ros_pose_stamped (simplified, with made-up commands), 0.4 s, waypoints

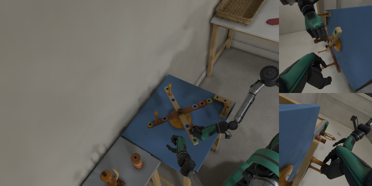R 478 209 139, 94 24 -24, -24 97 2, 4, tips 15 33 124, 16 58 125, 7 45 63, -10 43 56, -22 42 51. L 489 366 180, 84 22 -50, -25 97 -1, 19, tips 15 -23 124, 15 -71 126, 6 -43 74, -10 -40 66, -21 -39 59. Base. Camera 62 711 1401, 53 -29 -80, -63 -76 -15
right_pose: {position: {x: 0.4783, y: 0.2095, z: 0.1394}, orientation: {x: -0.089, y: 0.782, z: 0.085, w: 0.611}}
right_gripper: {position: 0.0035}
right_thumb: {thumb_x: 0.0152, thumb_y: 0.0331, thumb_z: 0.1242}
right_index: {index_x: 0.0158, index_y: 0.0581, index_z: 0.1255}
right_middle: {middle_x: 0.0068, middle_y: 0.0452, middle_z: 0.0632}
right_ring: {ring_x: -0.0099, ring_y: 0.0428, ring_z: 0.0562}
right_little: {little_x: -0.0221, little_y: 0.0421, little_z: 0.0510}
left_pose: {position: {x: 0.4894, y: 0.3656, z: 0.1799}, orientation: {x: -0.112, y: 0.858, z: 0.061, w: 0.498}}
left_gripper: {position: 0.0188}
left_thumb: {thumb_x: 0.0152, thumb_y: -0.0232, thumb_z: 0.1244}
left_index: {index_x: 0.0153, index_y: -0.0708, index_z: 0.1256}
left_middle: {middle_x: 0.0061, middle_y: -0.0431, middle_z: 0.0742}
left_ring: {ring_x: -0.0099, ring_y: -0.0402, ring_z: 0.0655}
left_little: {little_x: -0.0212, little_y: -0.0390, little_z: 0.0592}
base: {forward: 0.0000, left: 0.0000, turn_left: 0.000}

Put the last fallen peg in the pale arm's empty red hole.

right_pose: {position: {x: 0.4795, y: 0.2094, z: 0.1385}, orientation: {x: -0.089, y: 0.782, z: 0.085, w: 0.611}}
right_gripper: {position: 0.0070}
right_thumb: {thumb_x: 0.0150, thumb_y: 0.0300, thumb_z: 0.1244}
right_index: {index_x: 0.0157, index_y: 0.0597, index_z: 0.1258}
right_middle: {middle_x: 0.0067, middle_y: 0.0443, middle_z: 0.0636}
right_ring: {ring_x: -0.0101, ring_y: 0.0422, ring_z: 0.0560}
right_little: {little_x: -0.0218, little_y: 0.0422, little_z: 0.0510}
left_thumb: {thumb_x: 0.0153, thumb_y: -0.0232, thumb_z: 0.1244}
left_index: {index_x: 0.0152, index_y: -0.0704, index_z: 0.1256}
left_middle: {middle_x: 0.0060, middle_y: -0.0434, middle_z: 0.0747}
left_ring: {ring_x: -0.0100, ring_y: -0.0402, ring_z: 0.0657}
left_little: {little_x: -0.0210, little_y: -0.0396, little_z: 0.0585}
base: {forward: -0.0002, left: 0.0000, turn_left: 0.000}
